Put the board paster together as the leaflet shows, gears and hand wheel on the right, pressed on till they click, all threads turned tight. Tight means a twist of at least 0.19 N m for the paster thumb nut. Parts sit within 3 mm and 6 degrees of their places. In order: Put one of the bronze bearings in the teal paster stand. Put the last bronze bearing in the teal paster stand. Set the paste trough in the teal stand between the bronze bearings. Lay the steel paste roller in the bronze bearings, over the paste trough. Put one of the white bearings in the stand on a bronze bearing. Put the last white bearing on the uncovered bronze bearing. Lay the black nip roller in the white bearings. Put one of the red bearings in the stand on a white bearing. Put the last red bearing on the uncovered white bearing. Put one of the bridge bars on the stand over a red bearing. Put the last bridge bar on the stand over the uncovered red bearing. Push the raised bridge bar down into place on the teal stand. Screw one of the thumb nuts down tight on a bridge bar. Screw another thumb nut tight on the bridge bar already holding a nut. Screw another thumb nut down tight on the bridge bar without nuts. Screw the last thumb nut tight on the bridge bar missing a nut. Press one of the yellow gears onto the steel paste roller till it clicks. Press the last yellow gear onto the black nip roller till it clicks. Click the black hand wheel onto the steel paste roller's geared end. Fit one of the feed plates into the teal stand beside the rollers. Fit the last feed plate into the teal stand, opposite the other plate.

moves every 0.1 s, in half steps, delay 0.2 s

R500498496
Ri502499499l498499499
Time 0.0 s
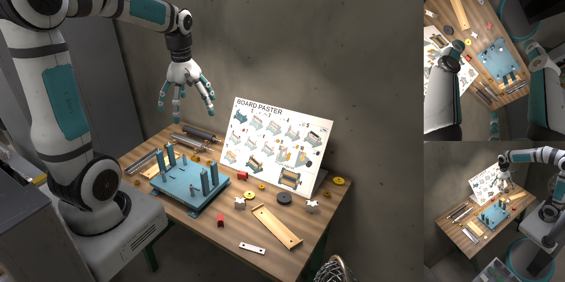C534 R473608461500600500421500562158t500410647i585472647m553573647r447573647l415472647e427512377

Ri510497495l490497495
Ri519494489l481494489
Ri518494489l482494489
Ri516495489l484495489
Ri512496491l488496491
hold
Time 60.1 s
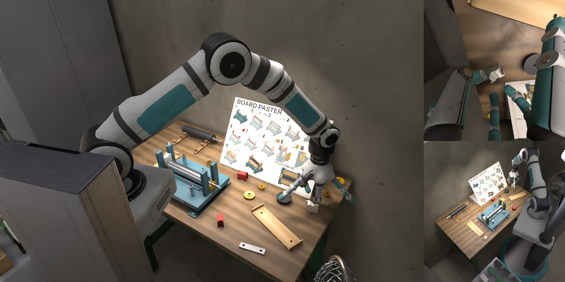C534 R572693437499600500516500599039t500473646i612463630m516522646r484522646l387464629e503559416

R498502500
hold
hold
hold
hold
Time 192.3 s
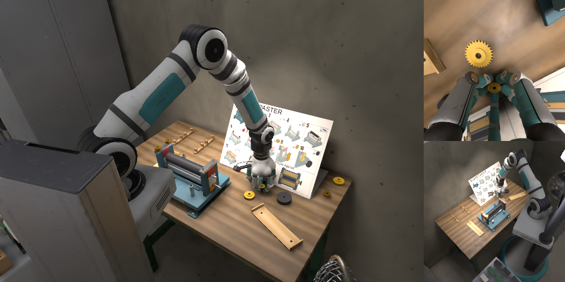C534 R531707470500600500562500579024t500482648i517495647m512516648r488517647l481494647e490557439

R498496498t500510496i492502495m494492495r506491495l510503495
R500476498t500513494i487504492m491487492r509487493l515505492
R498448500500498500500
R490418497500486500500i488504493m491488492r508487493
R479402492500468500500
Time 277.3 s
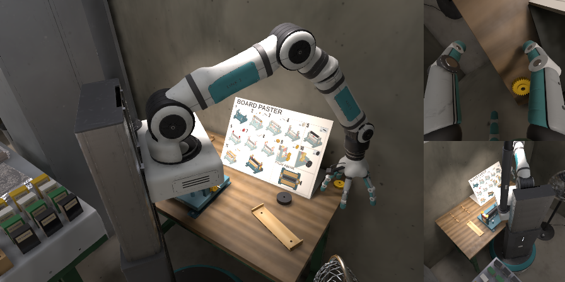C534 R608701452501600493554506584158t500412647i583473647m552572647r448571647l416473647e544560440

R500494500
hold
hold
R503476488t500501500i499501500m499499500r501499500l502501500
R509452477t500505500i496502500m497496500r503496500l505502500
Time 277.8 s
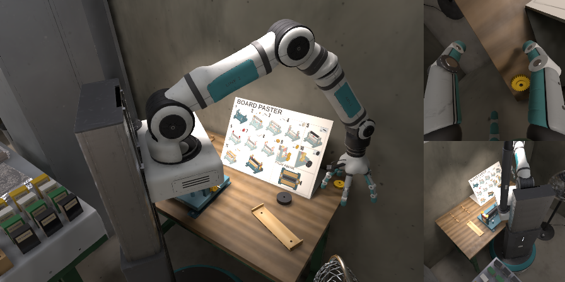C534 R608700452500600493554506584158t500412647i583473647m552572647r448571647l416473647e543560440

R512434467t500508500i493503500m495493500r505494500l508503500
R512426465t500510500i491503500m494492500r506492500l509503500
R514422463t500509500i491503500m494492500r506492500l509503500
R516422464t500507499i490503499m494492499r506492499l510503499
R516420464t500505499i491503499m494491499r506491499l510503499
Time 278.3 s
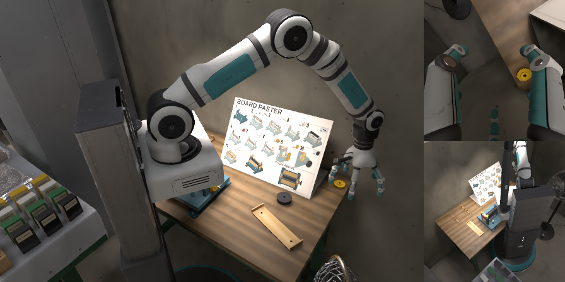C534 R611684445501600493554505584140t500422647i574476647m546563647r454563647l426476647e539549434

R514420463t500505500i490503500m494491500r506491500l511503500
R512422463t500506500i490503500m494491500r506491500l510503500
R508430463t500508500i490503500m493491500r506491500l511504500
R495462471502500500500t500508500i489503500m493491500r507491500l511504500
R484500484504498500500t500509500i489503500m493491500r507491500l511504500
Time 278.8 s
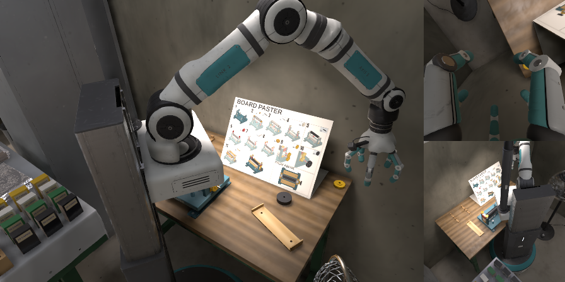C534 R616663435501600493554505584112t500432647i559481647m536550646r464550647l441481646e533539428

R487538509504496500500t500509500i489504500m493490500r507491500l511503500
R496562532504496500500t500508500i489504500m493490500r507490500l511503500
R505572547504496500500t500509500i489504500m493490500r507490500l511504500
R504570549504496500500t500510500i489504500m493491500r507490500l511504500
R498564554504498498500t500510500i490503500m497496500r503496500l509503500
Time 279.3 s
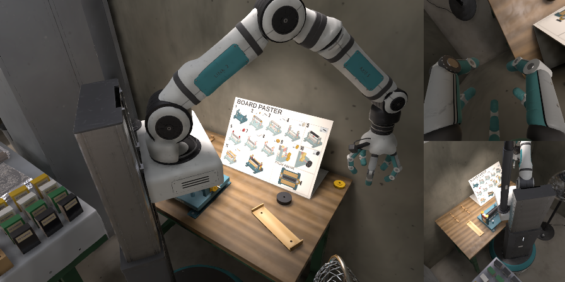C534 R614670437500600497552503585080t500446647i543486647m526536646r474536647l458486646e537544430

R491556557504498498500t500511500i495502500m497496500r503496500l504501500
R482548564t500511500i496501500m498497500r502497500l503501500
R476540568502498498500t500502500m499499500r501498500
R470532571t500508497i486504495m492488495r509488495l514505495
R468526567502500500500t500502500i499500500m500499500r501499500l501500500
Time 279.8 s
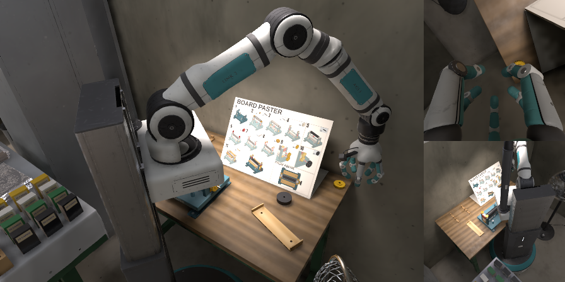C534 R612687454500600499550501587056t500462647i533490647m520528647r480528647l467489646e541553439

R477524546t500504501m501501501
R487522523t500502500i498501500m498498500r501498500l502500500
R495516507t500502500i503499501m501502501r498502501l497499501
R498508500
R498502498
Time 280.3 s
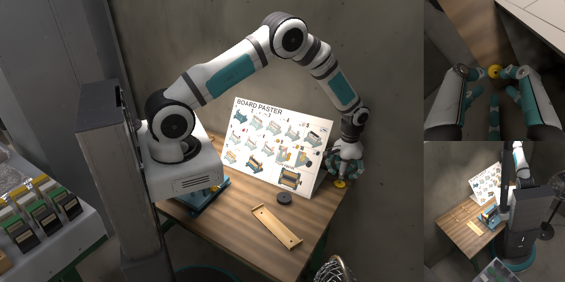C534 R607694467500600500550500587045t500467646i528491646m517524646r483524646l472491645e541557445

hold
Ri501500500
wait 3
R498516498
R500536498
R500546498
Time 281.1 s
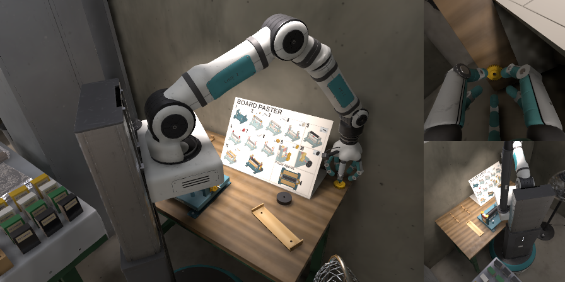C534 R607695467500600500550500587050t500467646i532490647m519526647r481526647l469490646e541558445

R498544498
R498534498
R498520498
R498508498
hold
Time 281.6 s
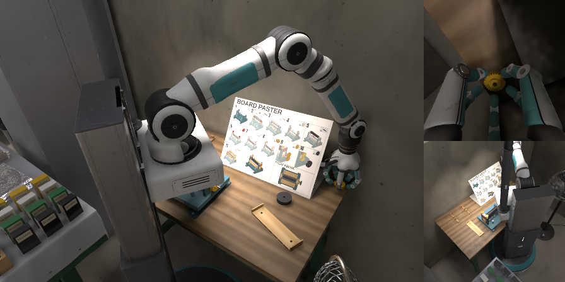C534 R607706467500600500550500587050t500467646i532490647m519526647r481526647l469490646e544565446

hold
Rt500501500i498500500m499499500r501499500l501501500
Rt500504500i495501500m497496500r503496500l504502500
hold
Rt500504500i495502500m497496500r503496500l505501500
Rt500504500i495502500m497496500r503496500l505501500
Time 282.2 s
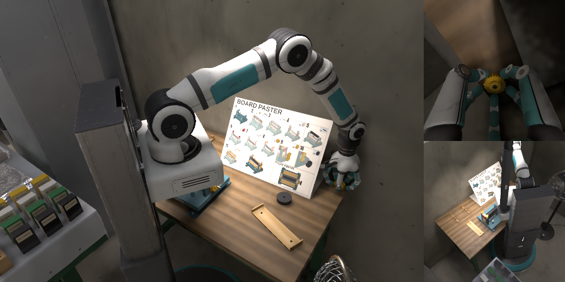C534 R607707467500600500550500587045t500470646i529490647m518524647r482524647l471491647e544566446

R500498498t500504500i495502500m497496500r503496500l505501500
Rt500499500i499500500m500499500r504496500l505502500
Rt500503498i494502497m497495497r504495497l505502497
Rt500510496i485505493m491488493r508489493l513504494
R498496498500502500500t500516493i477508488m486482488r512483488l519506489
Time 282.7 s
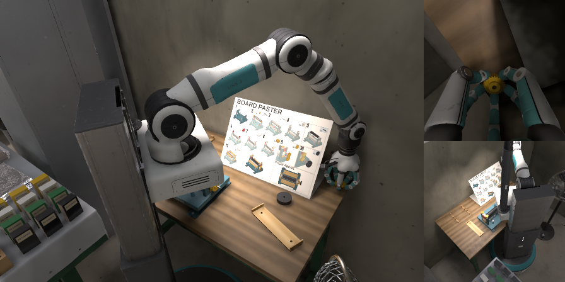C534 R607707467500600500550500587038t500472647i526491648m516521647r485521648l476492647e544566446

R498474496t500516492i476508487m486482488r513482488l521507488
R497452490502506502500i477507487
R495438469505526511500m487482488
R488436444506550521500t500515493r514483488
R470444428506564531500i477506487
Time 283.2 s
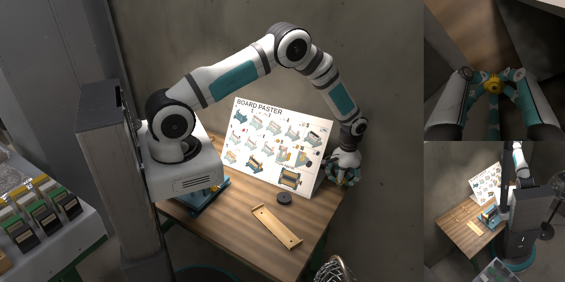C534 R606699464497600502558501581034t500474646i524493647m514520646r485519646l477492646e543560443

R444460425508566539500
R417480436505560545500
R397496448504554549500
R388506461502546549500
R383510468503538547500
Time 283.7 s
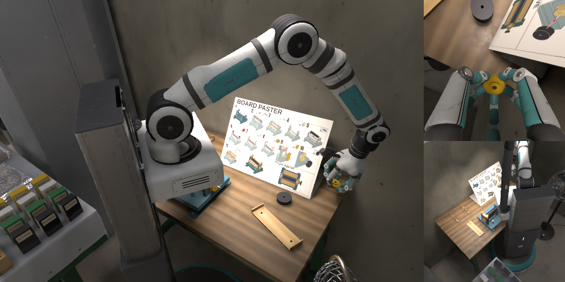C534 R591690448469594515588523542034t500474646i524493646m514520646r485519646l477492646e543555431

R380510478503532547500
R381508484501530546500
R380506490501528546500i477505487r515484488
R380500494503526547500
R379494498502524549500
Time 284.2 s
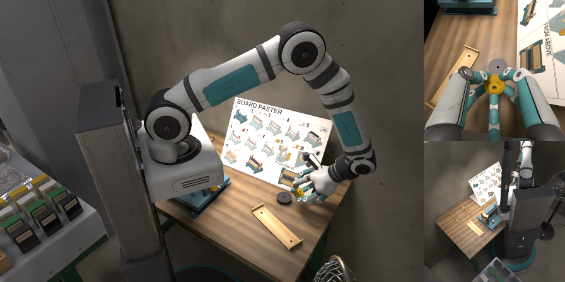C534 R554692442437570534576564510034t500474646i524492646m515520646r485519646l477492646e545558420

R381488500502524549500
R383480505504522551500
R382474509504522553500
R384470513504520553500
R388466515504518551500
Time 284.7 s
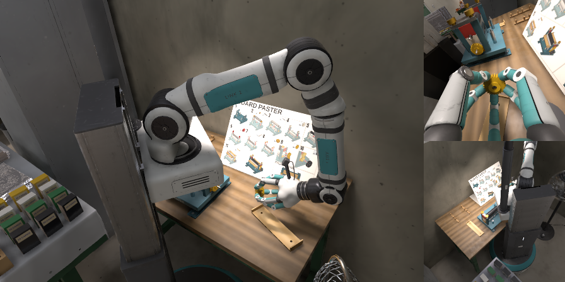C534 R521687443422534552539592498034t500474646i524492646m515520646r486519646l477492646e548566412

R399470521501514544500
R413478524500508532500
R439488523502502518500
R463496520505500511500
R481500512
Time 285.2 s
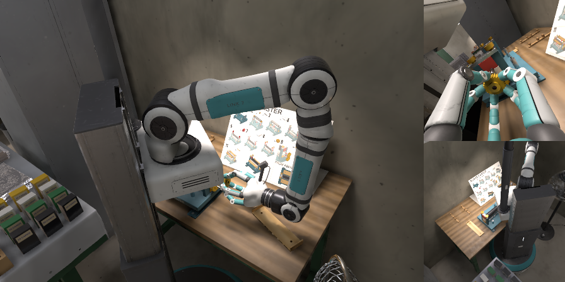C534 R497680449421506561505600497034t500474646i524492646m515520646r486519646l477492646e550574409

R489500505
R494500501
hold
hold
R489500505502504502500r514484489l520505489
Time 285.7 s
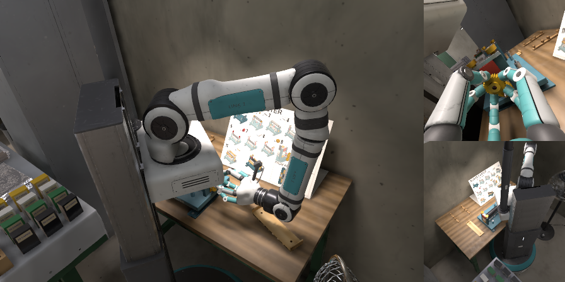C534 R493680451421502561502600499034t500474646i524492646m515520646r486519646l477492646e551577412

R481500510504508504500
R481500512504506504500
R485500510504502502500
R489500507
hold
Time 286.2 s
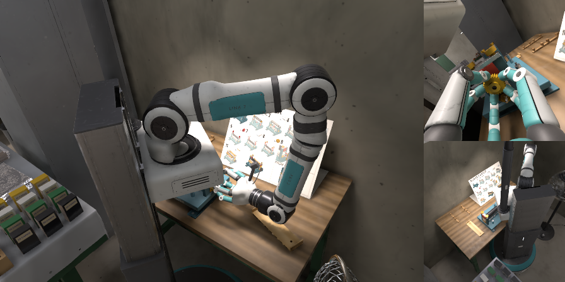C534 R490680454423499564499600501034t500474646i524492646m515520646r486519646l477492646e551580412

hold
R491498505t500518491i473507484m484480486r517482486l523507486
R485498508t500520489i471508482m483478484r518480484l526508484
R483500510i470508481m482478484
R483500510r518480484
R481498512
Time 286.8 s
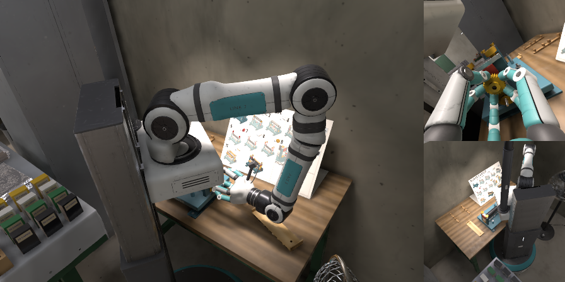C534 R488680455423498564499600502034t500474646i524492646m515519646r486519646l477492646e552580414

R478498514500500502500
R478500514i471510482m482478483r517479484l526509484
hold
R481500512
hold
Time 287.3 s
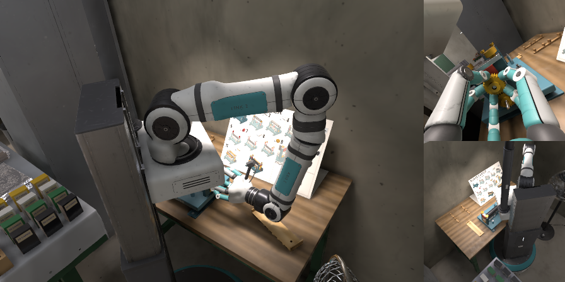C534 R488680456424499564500600501033t500474646i524492646m515518645r485518645l477492645e552580414

hold
R489500505
R496500500
R503500494
R509500489
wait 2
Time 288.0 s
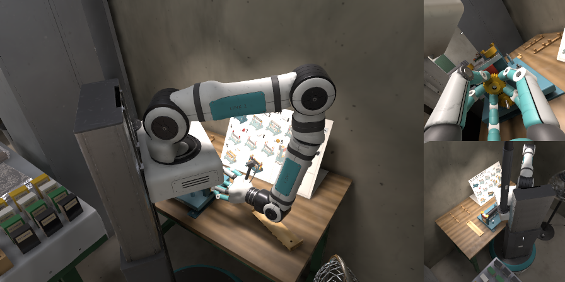C534 R488680455423498564499600501033t500474646i525492647m515519646r486518645l477492645e551580414

hold
R498500500r517477483
R494500503
R492498503
hold
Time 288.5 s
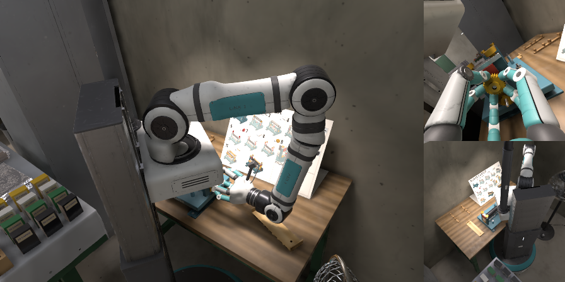C534 R488680455423498564499600501033t500474646i525492647m515519646r485518645l477492645e551581413

hold
Rt500515492i477507487m486482488r513483488l520507488
Rt500505498i492503497m495494497r505494497l507503497
Rt500499500i500500501m500500501r500500501l500500501
R498498498i501500500m500501500r499500500l499500500
R514500485500500500500r500500499
R533500474496498496500t500500499i500500499m500501499r500500499l500500499
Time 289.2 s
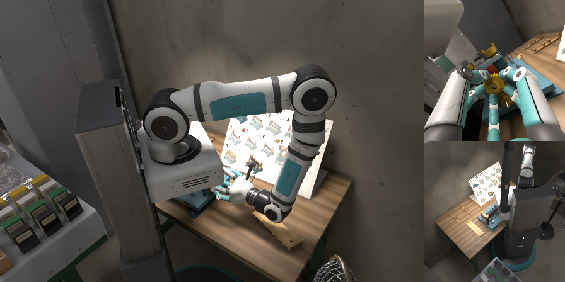C534 R488680455423498564499600501037t500472646i526491648m517520647r485519646l476491646e552580414

R554494470486492484500t500497499i502500499m501502499r499502499l498499499
R569490474475486475500t500493500i507498499m504507500r495507500l492498500
R576488483466482464500t500490501i510497500m506510501r493510501l489497501
R580486489459478455500t500488501i511496500m507511501r493512501l487496501
R584486492456476449500t500492501r495509501
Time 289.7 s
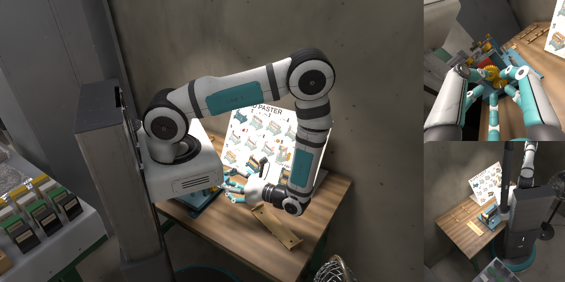C534 R504679448420524555518597484050t500466646i532490646m520526646r481525646l469490646e547563414

R589492494452478442500i505498500
R591502494453480436500m501502500
R587514496455482432500
R586524504464482425500
R587530514473482422500
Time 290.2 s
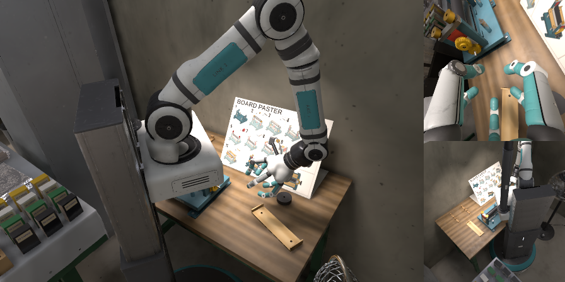C534 R527680446439576521565563459068t500458647i540487647m525533647r476534646l461487646e533538427

R578534523484482428500
R563536529493482439500
R538536522499488460500
R513536510
R500528498500500496500
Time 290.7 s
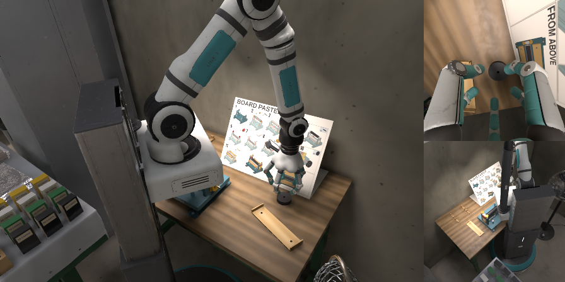C534 R550690451496600500594503465068t500458647i540487647m525534647r476534647l460487646e522530440

R496516496
hold
hold
R498500498
hold
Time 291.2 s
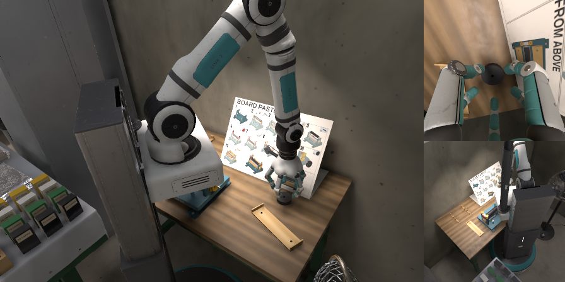C534 R551695452500600500594500465068t500458647i540487647m525534647r476534647l460487646e525534443

hold
hold
R496516496
R493534495
R494544495
R498544498
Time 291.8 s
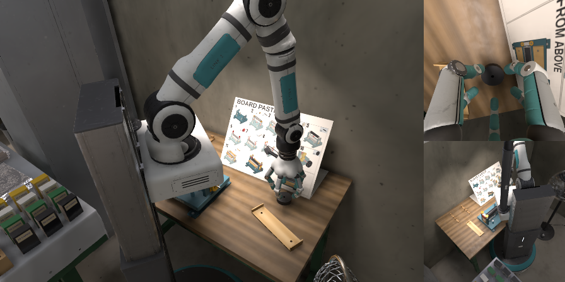C534 R550696452500600500594500465068t500458647i540487647m525534647r476534647l460487646e526535443

R496534498
R498520498
R498508498
R498502498
hold
